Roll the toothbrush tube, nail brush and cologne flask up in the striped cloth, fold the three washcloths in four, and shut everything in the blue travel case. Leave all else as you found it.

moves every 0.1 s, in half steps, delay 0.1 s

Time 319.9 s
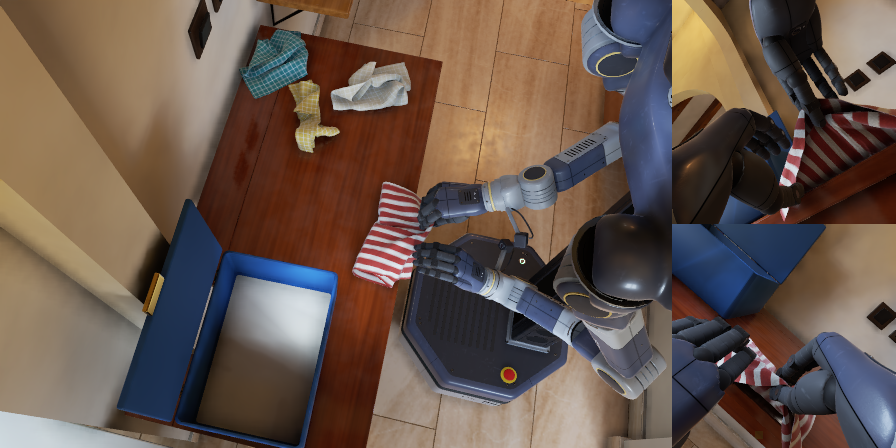C568 R548790366453588497412453495000t518541625i522553626m508551627r487547622l472548609e662755410 L545798351405524522524597494044t515482624i521424625m504423625r488423621l472420610e627760288

L490498502
L489496504
L489496504
L490498502
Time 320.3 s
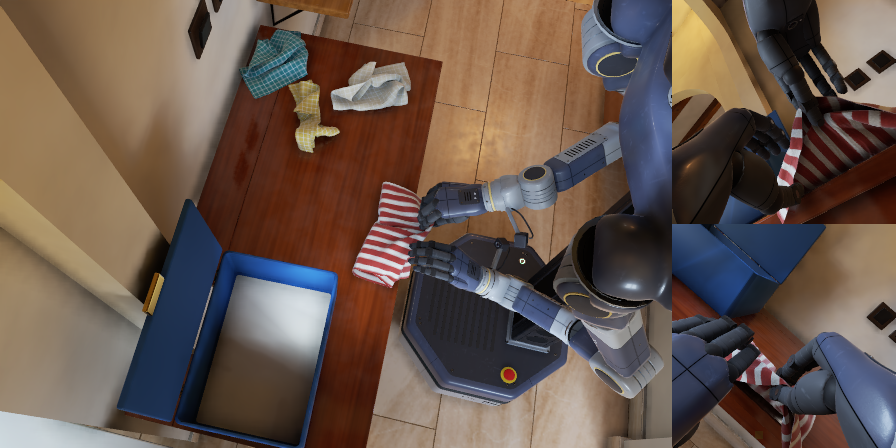C568 R548790366453588497412453495000t518541625i522553626m508551627r487547622l472548609e662755410 L543798351405524522524597494044t515482624i521424625m504423625r488423621l472420610e626760289

L490498502
L490498502
L490500502
L490500502
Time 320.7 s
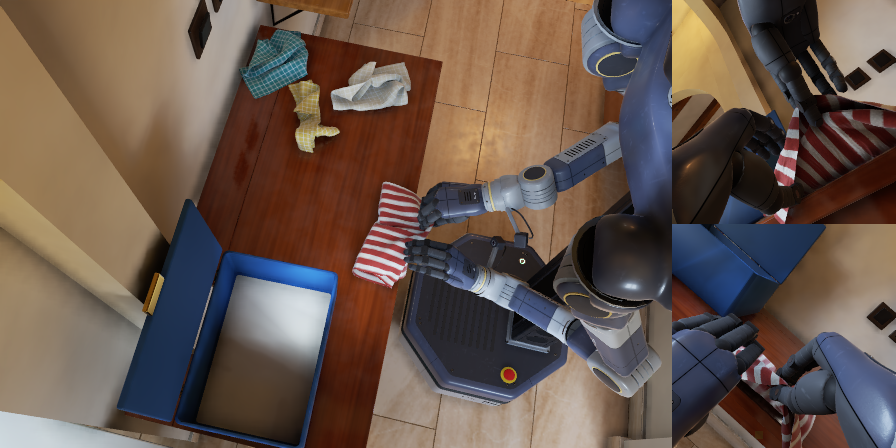C568 R548790366453588497412453495000t518541625i522553626m508551627r487547622l472548609e662755410 L540797352405524522524597494044t515482624i521424625m504423625r488423621l472420610e626761289

L490500502
L489498504
L489498504
L488498501
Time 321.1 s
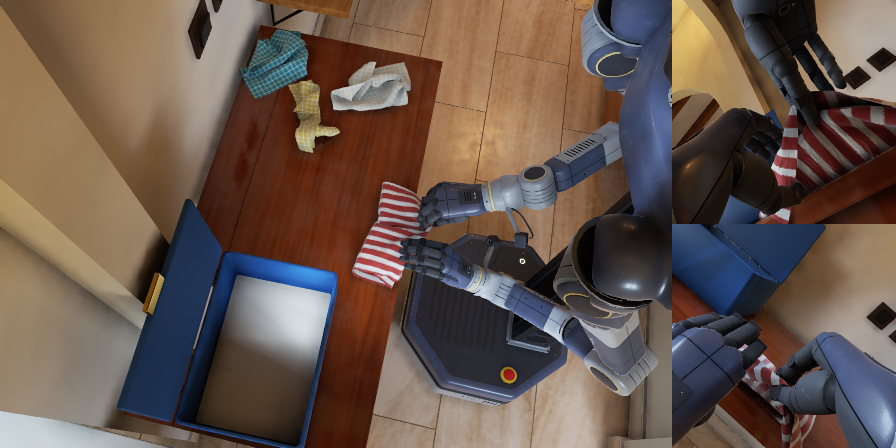C568 R548790366453588497412453495000t518541625i522553626m508551627r487547622l472548609e662755410 L538797352406525522524597494044t515482624i521424625m504423625r488423621l472420610e625761290

L493500501
hold
hold
L500498500
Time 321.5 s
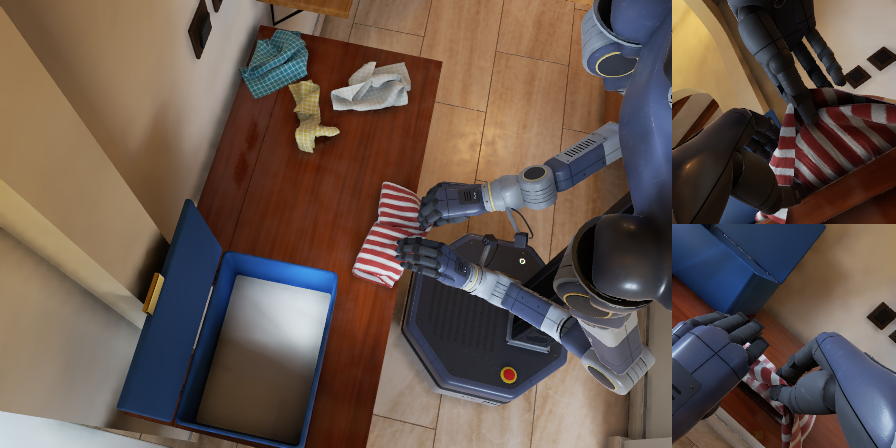C568 R548790366453588497412453495000t518541625i522553626m508551627r487547622l472548609e662755410 L536797353405524522524597494044t515482624i521424625m504423625r488423621l472420610e624762290

L499494497
L501490494
L501488492
L501488492
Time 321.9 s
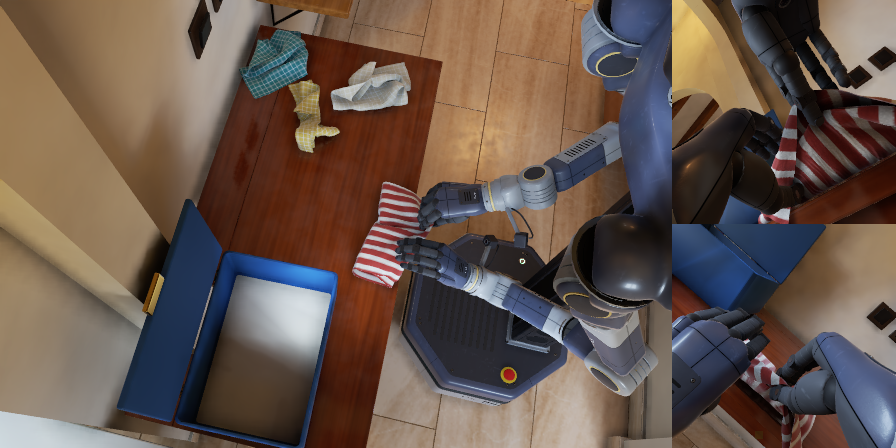C568 R548790366453588497412453495000t518541625i522553626m508551627r487547622l472548609e662755410 L536796352406525522524597494044t515482624i521424625m504423625r488423621l472420610e625761290

L501490492
L501490494
L499494497
hold
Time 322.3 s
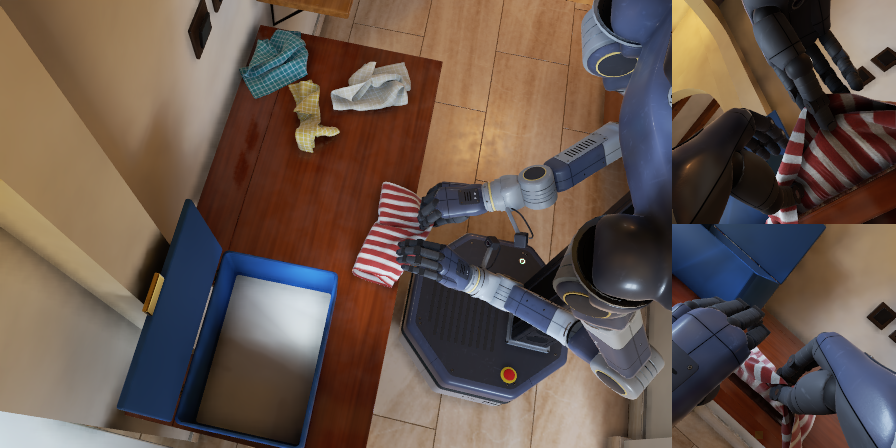C568 R548790366453588497412453495000t518541625i522553626m508551627r487547622l472548609e662755410 L536793350406525522524597494044t515482624i521424625m504423625r488423621l472420610e626760288

L500498500
hold
hold
L501502498t500495500i500504500m500504500r500505500l500504500
L501504498
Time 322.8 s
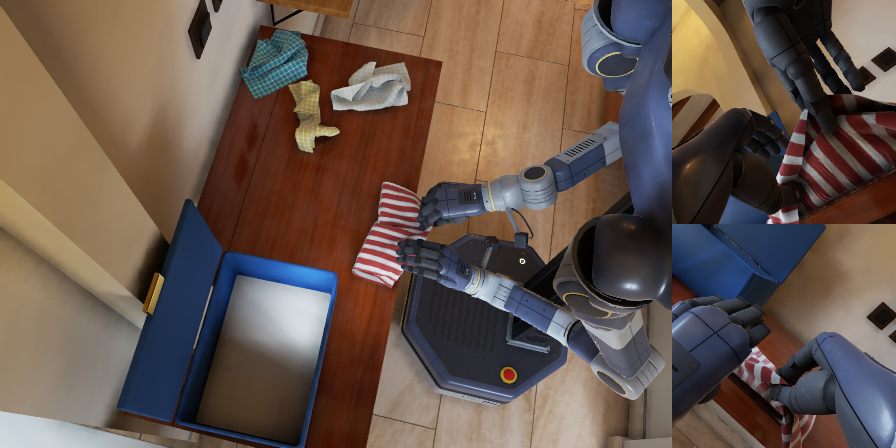C568 R548790366453588497412453495000t518541625i522553626m508551627r487547622l472548609e662755410 L536793350405524522524597494044t515482624i521424625m504423625r488423621l472421610e627760288

L503502499t500495500i500504500m500504500r500505500l500504500
L503502499t500496500i500504501m500504501r500505500l500504500
L503504499t500496500i500504501m500504501r500505500l500504500
Lt500496500i500505500m500505500r500505500l500504500
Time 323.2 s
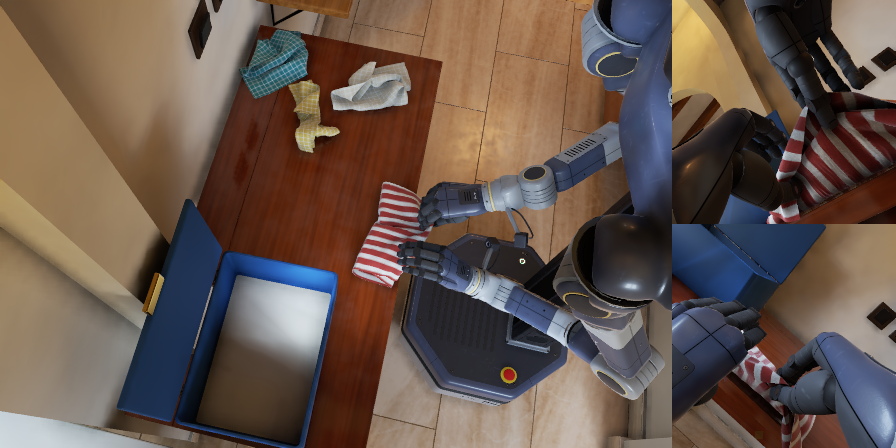C568 R548790366453588497412453495000t518541625i522553626m508551627r487547622l472548609e662755410 L537794350405524522524597494033t515477625i521429626m504429625r488430621l472426610e627760288

L501502498t500495500i500507500m500506500r500505500l500505500
L501504498t500495500i500507500m500506500r500504500l500505500
L503504499t500495500i500506500m500505500r500505500l500506500
L503502499t499495500i500507500m500506500r500505500l500506500
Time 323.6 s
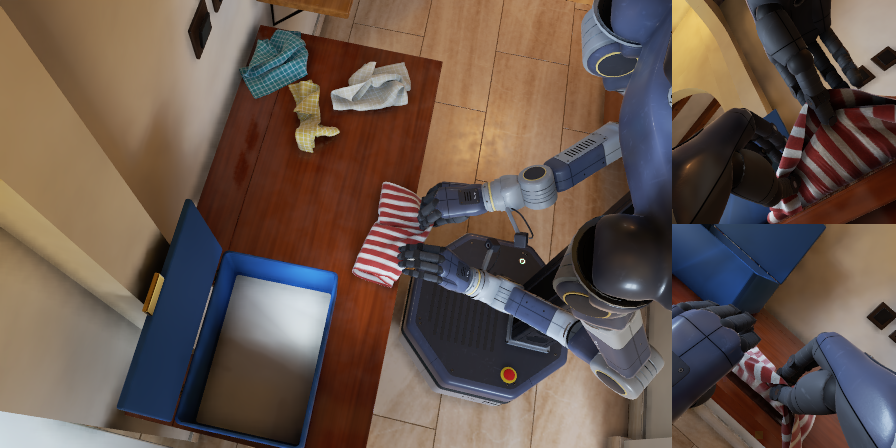C568 R548790366453588497412453495000t518541625i522553626m508551627r487547622l472548609e662755410 L537795349406524522524597494020t516471625i521437626m504436626r488436621l472432610e626760288

L503502499t499495500i500507500m500506500r500505500l500506500
L503502499t500495500i500507500m500506500r500505500l500506500
L501502498t500495500i500507500m500506500r500505500l500506500
L501502498t500495500i500507499m500506500r500505500l501506500
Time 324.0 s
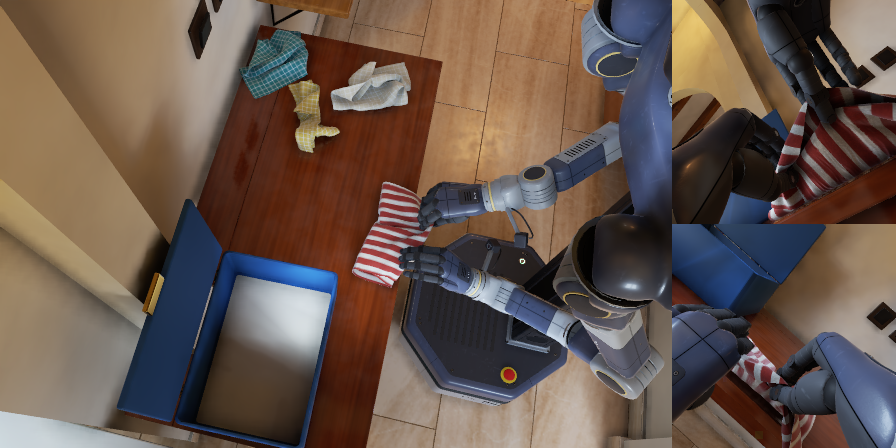C568 R548790366453588497412453495000t518541625i522553626m508551627r487547622l472548609e662755410 L537795349406524522524597494007t515465625i521445626m504443626r488442621l472440610e626760288

L503502499t500495500i500508498m500506500r500505500l501506500
L503504499t500494499m500506499r500505500l500506500
Lt500493500m500506500r500505500l500506499
Lr500505500l500505499
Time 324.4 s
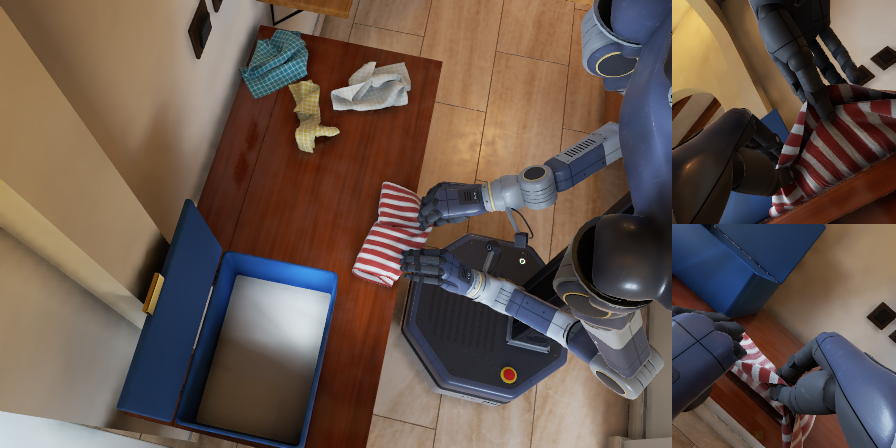C568 R548790366453588497412453495000t518541625i522553626m508551627r487547622l472548609e662755410 L538796349405524522524597494000t515462625i522449626m504450626r487449622l472447610e626760288

Lt501485495i499509497m501503498
Lt503472488i498516493m501507495
Lt504464482i497521490m501510494
hold
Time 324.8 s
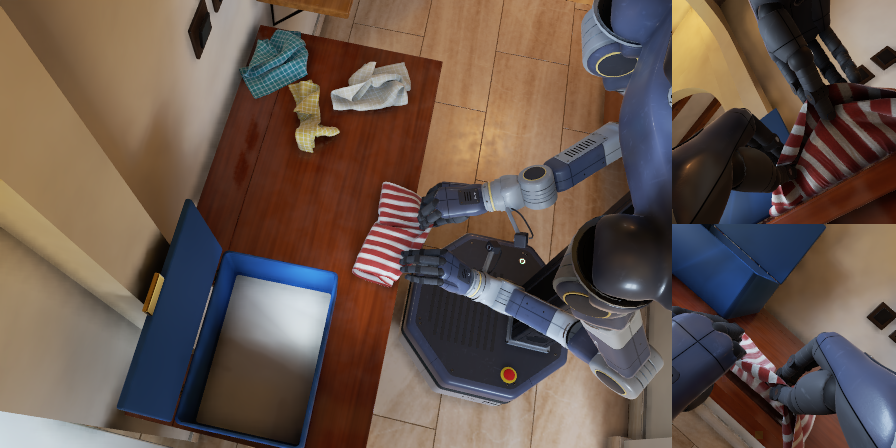C568 R548790366453588497412453495000t518541625i522553626m508551627r487547622l472548609e662755410 L538796349405524522524597494000t513461625i519449626m504451626r487453622l472451609e626760288

Lm502510495
hold
hold
hold
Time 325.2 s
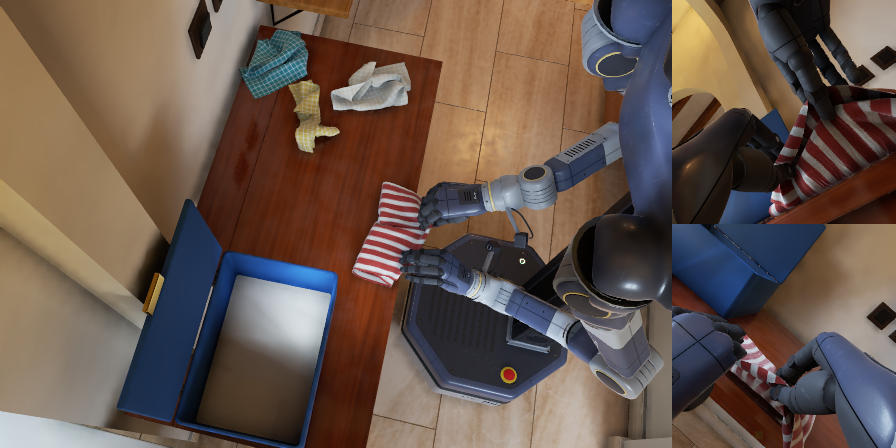C568 R548790366453588497412453495000t518541625i522553626m508551627r487547622l472548609e662755410 L538796349405524522524597494000t514458625i522449626m506450627r487453622l472451609e626760288

hold
hold
hold
hold
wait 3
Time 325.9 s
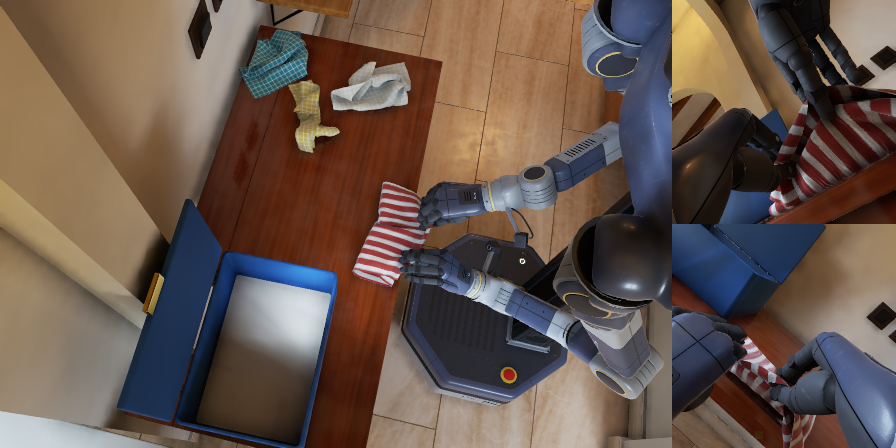C568 R548790366453588497412453495000t518541625i522553626m508551627r487547622l472548609e662755410 L538796349405524522524597494000t515458625i522448626m507449627r487453622l472451609e626760288

Rt502533484l500501500
Rt500522490i498490495m496493495r500505500l499505500
Rt498502497i500504500m496505498r500509500l499513501
Rt498489499i500511500m498511499r500513500l500516501
Rt498486499i500510499m499514499r500515501l501511500
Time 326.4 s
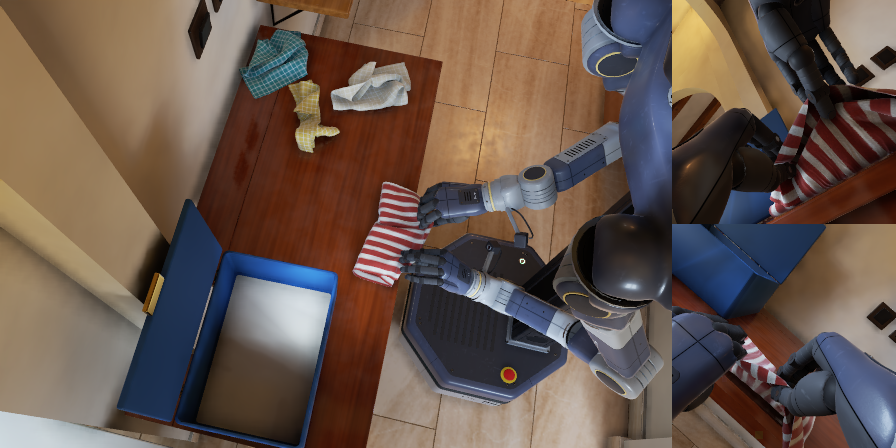C568 R548790366453588497412453495000t516542624i521556626m505553625r487553622l471557610e662755410 L538796349405524522524597494000t515458625i522448626m507450627r487453622l472451609e626760288

Rt499486501i500508499m499511500r500508500l501505499
Rt500494501i500503500m499505500r500505500l501503499
Rm500501500
Rt500501500i500499500
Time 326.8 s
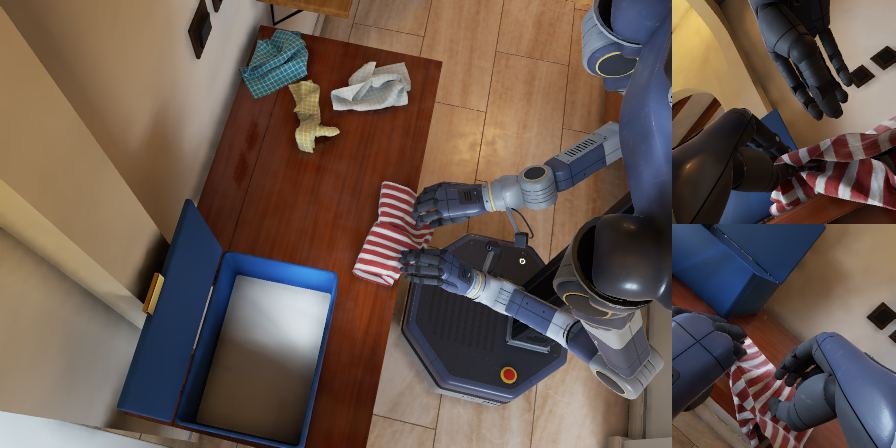C568 R548790366453588497412453495022t515528625i521565626m504565625r487564622l472566609e662755410 L538796349405524522524597494000t515458625i522449626m507449627r487453622l472451609e626760288

hold
hold
hold
hold
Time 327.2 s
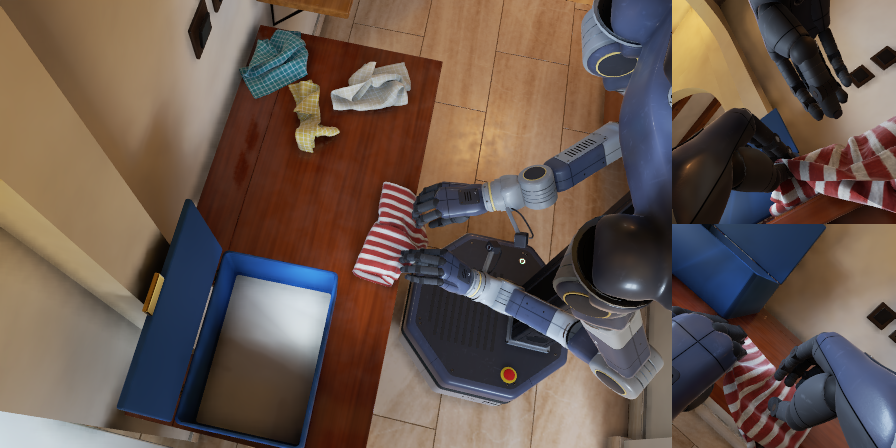C568 R548790366453588497412453495020t515529624i521564625m504565625r487565622l473567609e662755410 L538796349405524522524597494000t515458625i522449626m507449627r487453622l472451609e626760288

hold
hold
hold
hold
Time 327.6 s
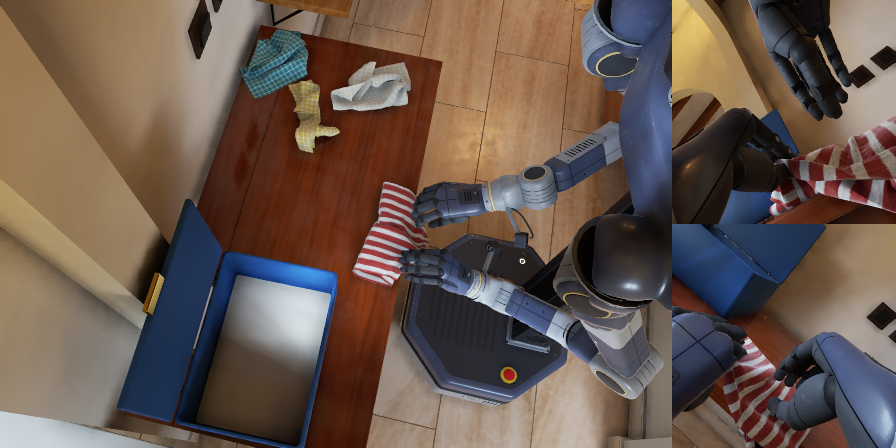C568 R548790366453588497412453495020t515529624i521564625m504565625r487565622l473567609e662755410 L538796349405524522524597494000t515458625i522449626m507449627r487453622l472451609e626760288

hold
hold
hold
hold
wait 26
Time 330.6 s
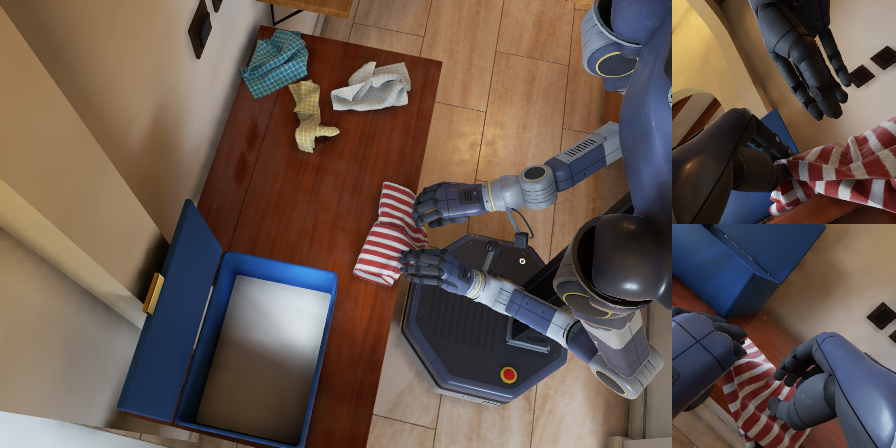C568 R548790366453588497412453495020t515529624i521564625m504565625r487565622l473567609e662755410 L538796349405524522524597494000t515458625i521449626m507449627r487453622l472451609e626760288

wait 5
R501498503t500499500i500501500r500501500l500501500
R506496516t500491500i500509500m500509500r500509500l500510500
R511494529500498504500t500488500i500512500m500511500r501510500l500512500
R513492534m500510500r500510500
R512492532500498504500 Le494502495
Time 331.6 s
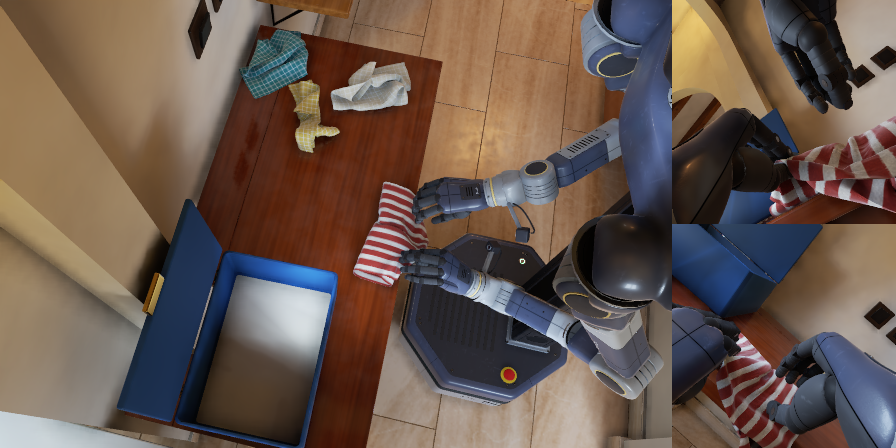C568 R549789369452587497413451495034t515523625i521571625m504572625r487572622l472575609e665753411 L538796349405524522524597494000t515458625i521449626m507449627r487453622l472451609e626760288

R506494520 Le482504485
Le477504478
Le473504477
Le472504479
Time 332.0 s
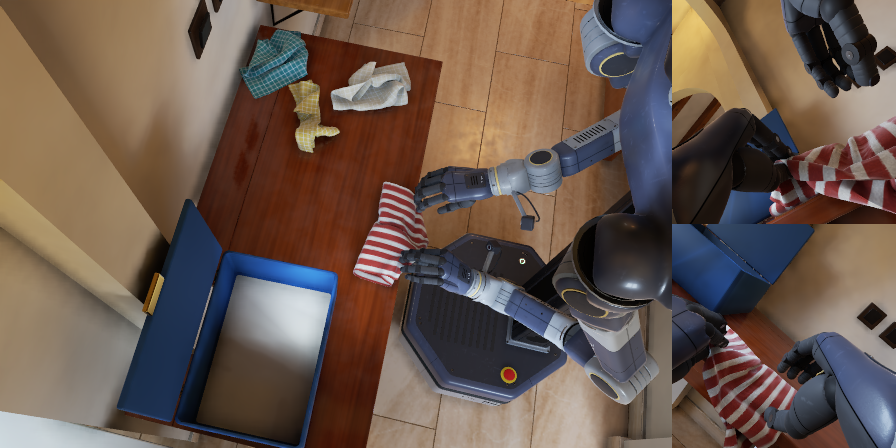C568 R551788374450586496414450494044t515518624i521576625m504576625r487577622l472579609e668750413 L538796349406524522524597494000t515458625i521449626m507449627r487453622l472451609e623761286

Le472504480
R506498511499498502500 L495492502500500496500
R510494526498498504500 L489484506500500491500
R513492534500498504500 L484478506498500490500
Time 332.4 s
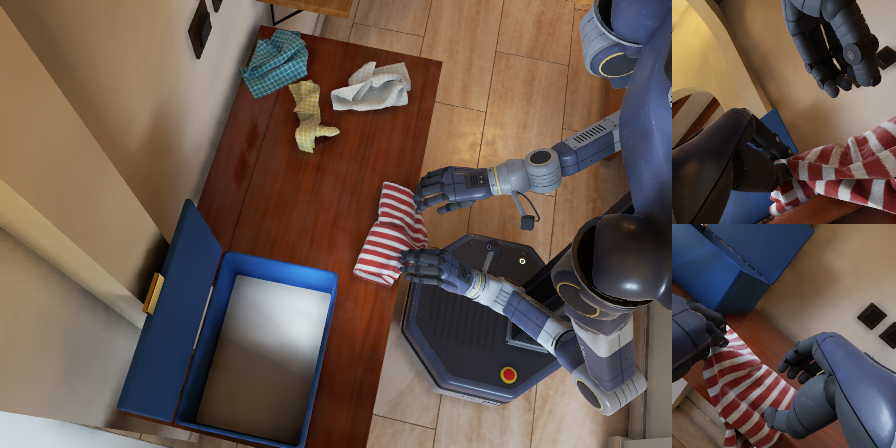C568 R551787374449586496414449493044t515518624i521576625m504576625r487577622l473579609e669749414 L537796349406526522525597494000t515458625i521449626m507449627r487453622l472451609e618761281

R513492534500498504500 L484478506496500489500
R507492532500500504500 L484478506497500488500e508492488
R500494524499500506500 L484478506499500488500
R497494521499500506500 L480478506497500488500
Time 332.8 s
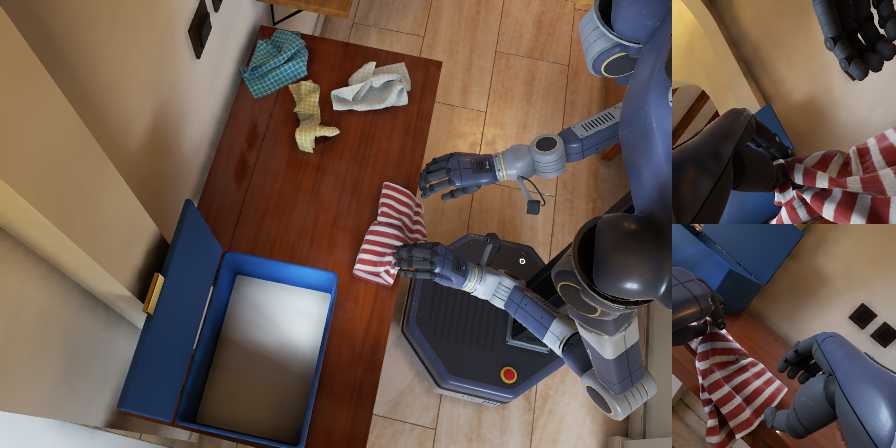C568 R553786382447584495416446493044t515518624i521576625m504576625r487577622l472579609e673744417 L534791350408534521533594492000t514458625i521449626m507449627r487453622l472451609e621759279

R498494519499500506500e504494511 L475478506496500485500
R498494519499500508500e499496522 L473478507497500483500
R495494520499500508500e495500535 L473476507497500483500
R495494520501500507500e490502542 L473478507497500483500
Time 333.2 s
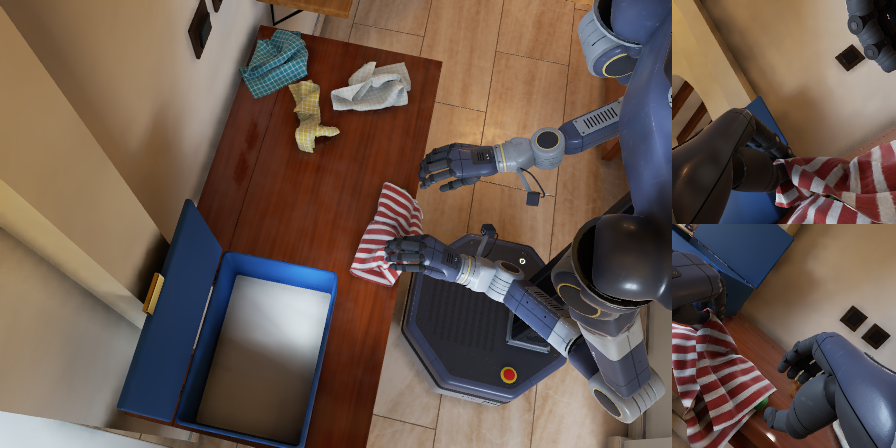C568 R553784386442581494419442493044t515518624i521576625m504576625r487577622l472579609e674742420 L528787352413545520544589489000t515458625i521449626m507449627r487453622l472451609e624757279

R497494521501500507500e490502542 L473478507495500482500
R498494519499500506500e490500542 L472478509495500482500
R496494518499502508500e489498539 L474478508497500483500
R497496512e492498527 L474482508497500483500
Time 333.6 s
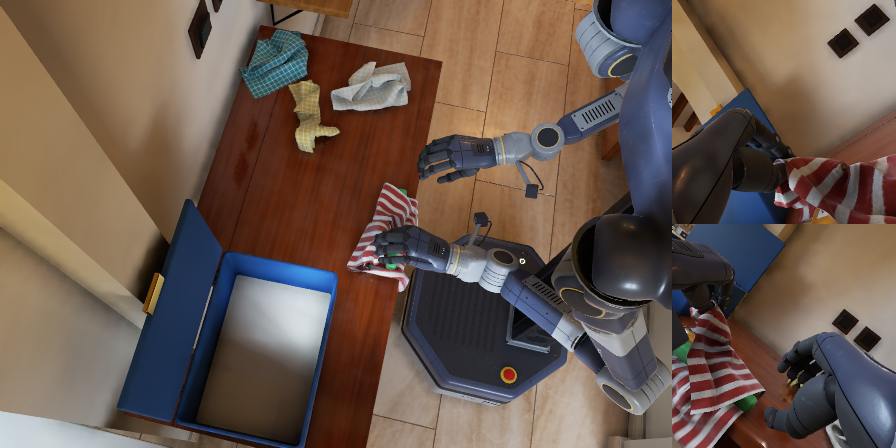C568 R552783390438578494422437493044t515518624i521576625m504576625r487577622l472579609e672742429 L522783354420557518556582486000t515458625i521449626m507449627r487453622l472451609e627757283

R500498504e498500510 L472488509497500483500
Re502500501 L471490506498500486500
L473492505498500486500
L473492507496500485500
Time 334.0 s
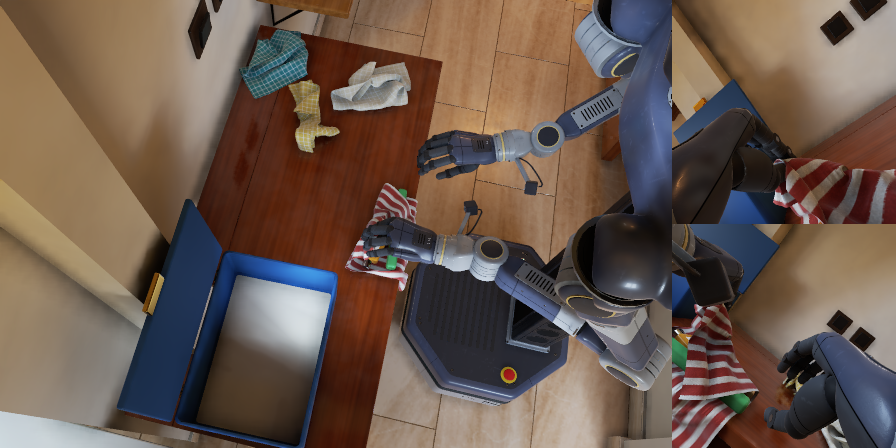C568 R551782392436576494424436494044t515518624i521576625m504576625r487577622l472579609e671742433 L516780355428567516566574484000t515458625i521449626m507449627r487453622l473451609e631759293

L470490508496500485500e485516544
L471490506496500485500
L473494507496500485500
L482498505499502488500
